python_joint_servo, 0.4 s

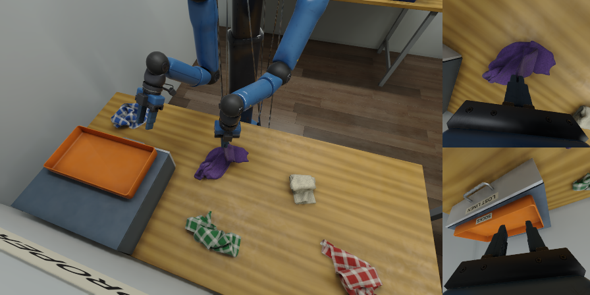R joints 46 -7 144 0 -98 0, 339 -487 256, 43 -45 -79, 72 69 0, 40. L joints -49 27 83 6 -105 45, 410 -198 139, -1 -14 -99, 11 98 -14, 3. Torso joints 728. Base. Camera 900 -262 885, -54 5 -84, 16 99 -4
right.servo_j([0.810, -0.125, 2.507, 0.003, -1.717, 0.001])
right.gripper.move(0.040)
left.servo_j([-0.857, 0.468, 1.457, 0.102, -1.827, 0.779])
left.gripper.move(0.003)
torso.move(0.728)
base.move(0.000, 0.000, 0.000)

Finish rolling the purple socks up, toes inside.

left.servo_j([-0.865, 0.493, 1.282, 0.113, -1.641, 0.892])
